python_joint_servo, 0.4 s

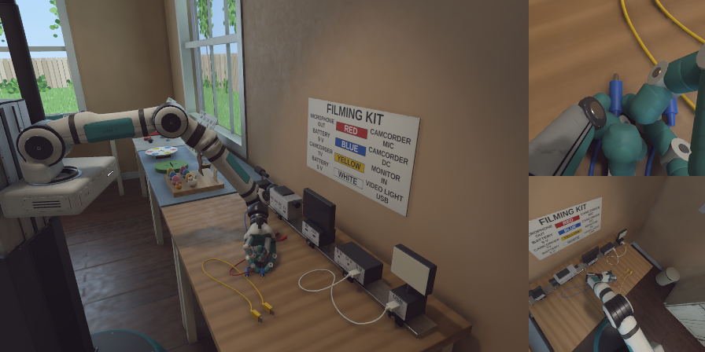R joints -11 77 68 120 -68 106, 668 -87 16, 0 -82 -57, -58 47 -66, 23, tips 0 23 111, 26 -8 108, 6 10 148, 16 -18 82, -13 -4 148. Torso joints 738. Base. Camera 626 -966 649, 6 94 -34, 100 -7 -2
arm.servo_j([-0.191, 1.339, 1.182, 2.092, -1.187, 1.855])
arm.gripper.move(0.023)
arm.move_thumb(0.000, 0.023, 0.111)
arm.move_index(0.026, -0.008, 0.108)
arm.move_middle(0.006, 0.010, 0.148)
arm.move_ring(0.016, -0.018, 0.082)
arm.move_little(-0.013, -0.004, 0.148)
torso.move(0.738)
base.move(0.000, 0.000, 0.000)

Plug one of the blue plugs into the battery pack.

arm.servo_j([-0.190, 1.330, 1.190, 2.092, -1.184, 1.853])
arm.move_thumb(0.000, 0.028, 0.100)
arm.move_middle(-0.003, 0.009, 0.143)
arm.move_ring(0.013, -0.017, 0.093)
arm.move_little(-0.012, 0.004, 0.146)
